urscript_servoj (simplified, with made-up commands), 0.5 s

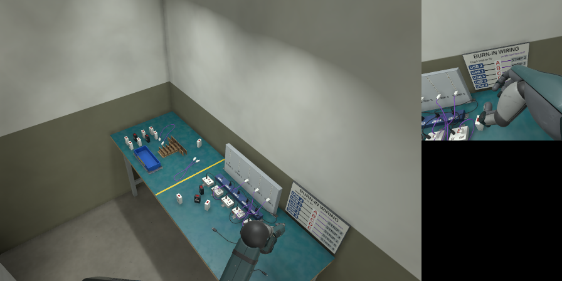R joints 33 45 112 -36 63, 612 -320 282, 75 15 -64, 19 -98 0, 18, tips 17 23 106, 17 70 107, 6 43 74. Torso joints 819. Base. Camera -283 22 1617, 76 -2 -65, -1 -100 1
servoj([0.5830, 0.7820, 1.9589, -0.6295, 1.1037])
rq_move(206)
set_thumb([0.017, 0.023, 0.106])
set_index([0.017, 0.070, 0.107])
set_middle([0.006, 0.043, 0.074])
set_torso([0.819])
set_base([0.000, 0.000, 0.0000])

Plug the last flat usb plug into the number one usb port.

servoj([0.4905, 0.8766, 1.9014, -0.6660, 1.1040])
rq_move(205)
set_thumb([0.016, 0.023, 0.106])
set_index([0.017, 0.070, 0.108])
set_middle([0.006, 0.044, 0.073])
set_base([0.000, 0.000, -0.0002])
